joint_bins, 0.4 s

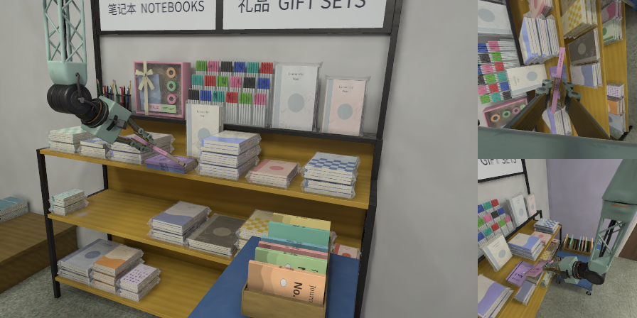R joints -38 37 144 -4 -60 -77, 611 473 320, 63 57 -53, -53 -17 -83, 12. Torso joints 153. Base. Camera 542 -752 590, 31 91 -26, 95 -31 4

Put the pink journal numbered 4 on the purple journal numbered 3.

122 168 121 118 54 89 0 128 128 128 128
